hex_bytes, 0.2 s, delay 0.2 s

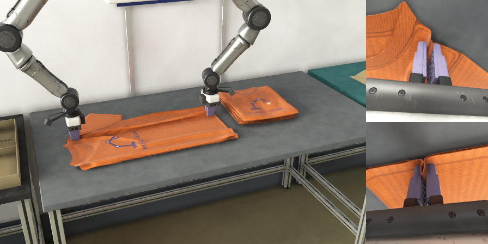R 118 897 1819, 0 100 -1, 35 -1 -94, 4. L -460 898 1604, 0 100 -1, -35 1 94, 7. Base. Camera 1718, 0 46 89, 100 1 0

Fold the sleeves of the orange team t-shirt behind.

8108307477CA7F67FFF0780F7CC74783180B802F1B800800800
